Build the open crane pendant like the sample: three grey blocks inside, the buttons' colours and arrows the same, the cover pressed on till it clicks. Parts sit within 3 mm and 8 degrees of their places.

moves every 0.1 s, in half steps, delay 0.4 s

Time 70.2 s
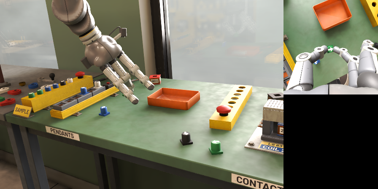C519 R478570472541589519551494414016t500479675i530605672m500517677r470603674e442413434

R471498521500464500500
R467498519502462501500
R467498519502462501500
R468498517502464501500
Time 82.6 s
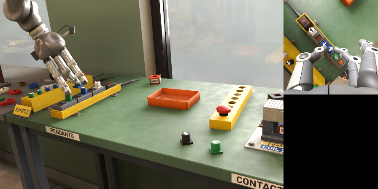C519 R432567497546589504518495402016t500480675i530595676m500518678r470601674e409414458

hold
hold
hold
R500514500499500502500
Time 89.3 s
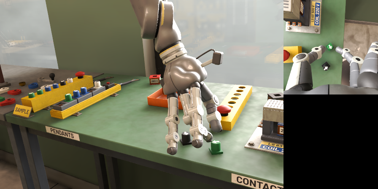C519 R529581405536588470445494417033t500471676i530623659m500527678r470625657e463428423

hold
hold
Rt500504500i500502498m500496500
Rt500507500m500493500
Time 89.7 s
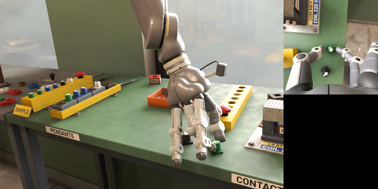C519 R531586404536588470445494417033t500471676i530623659m500527678r470625657e466434425

Rt500504499i500501499m500494498r500499501
Rt500502500i500502498m500498500r500500499
Rt500504500m500496500
Ri500503497m500498501r500501499
Rm500496500
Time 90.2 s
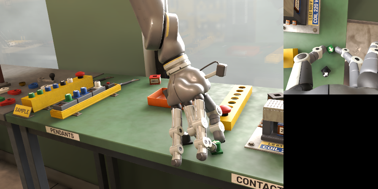C519 R531586404536588470445495417025t500475676i530622659m500522678r470625657e466434425

Rt500501500m500497499
Rt500506498i500501499m500489496r500500499
Rt500511495i500497503m500481492r500495504
R500498500t500513494i500493505m500479491r500492507
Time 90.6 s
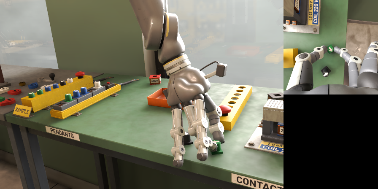C519 R531586404536588470445495417019t500478676i530621660m500520678r470621660e466434425

R500478500t500514495i500492506r500493505
R495458504i500492506r500495504
R478448525500496500500i500492505r500495503
R455452546500490500500i500492505m500479492r500493504
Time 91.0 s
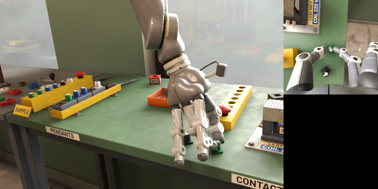C519 R531586404536588470445495417016t500479675i530619662m500518677r470617664e466434425

R440464566500484500500
R433476571500480500500i500493504r500494504e452466536
R429484571499480502500r500493504
R427490570499480502500
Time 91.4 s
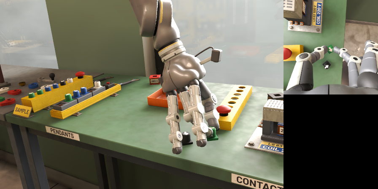C519 R527577408537588471446495416016t500479675i530609669m500518677r470610669e463427423

R424492571500480500500i500496502r500498501
R422492570500478500500r500498501
R422494567500478500500
R422496565500480500500i500498501
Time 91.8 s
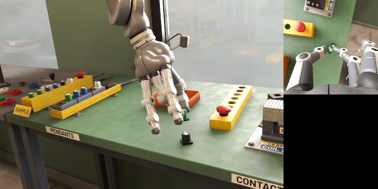C519 R512572424540589477460495409015t500479675i530601674m500518678r470602674e451419431

R421498564500480500500
R417498563499480502500e467488519
R416496560499478502500
R417496558500478500500
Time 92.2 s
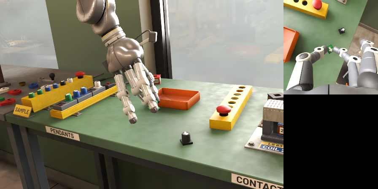C519 R495570440544588484476495403015t500479675i530599675m500518678r470599675e441414438

R416498557500480500500
R412498555502480501500
R411498553502478501500
R410498550500478500500
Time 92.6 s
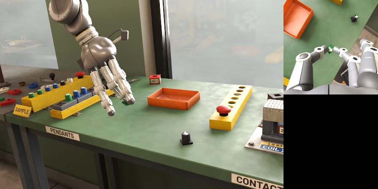C519 R477569454546588491492494400015t500479675i530598675m500518678r470599675e433412443

R411496548500480500500
R408498546499480502500
R406498541499478502500e459500517
R406498536500478500500
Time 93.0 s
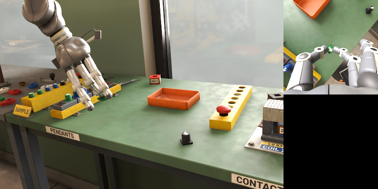C519 R457569466547588499509495401015t500479675i530598675m500518678r470599675e423411448

R410498529502482501500
R420500523502486501500
R451508515
R478514507
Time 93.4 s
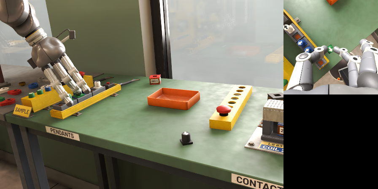C519 R436568476546588506525494403015t500479675i530598675m500518678r470599675e413410453

R495514502499500502500
R498510499
hold
R500500500
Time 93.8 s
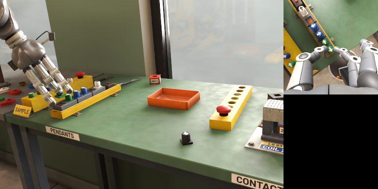C519 R421570481546588511533495406015t500479675i530598676m500518678r470599675e404412458

R500500500
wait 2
R501514498
R502528496500498500500
R502524496
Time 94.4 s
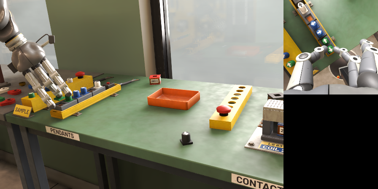C519 R421571481545589511533495406015t500479675i530598676m500518678r470599675e404413459

R501512498
R500508500
R500508500
hold
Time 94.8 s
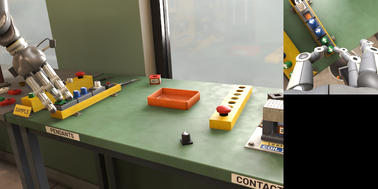C519 R421575481545589511533494406015t500479675i530598676m500518678r470599675e405416461

hold
Rt500510497i500499500m500484494r500499500
Rt500503499m500495498
R500502500t500499500i500501500m500501500r500501500
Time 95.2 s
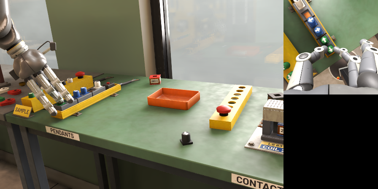C519 R421576481545588511533495406015t500479675i530598676m500518678r470599675e405418463

Rt500498500i500501500m500502500r500501500
Rt500497500m500503500
Rt500496500m500504500
Rt500493500i500513492m500507500r500512492
Rt500492500i500520488r500514491
Rt500496500i500520487m500504500r500515490
Ri500514489r500516489
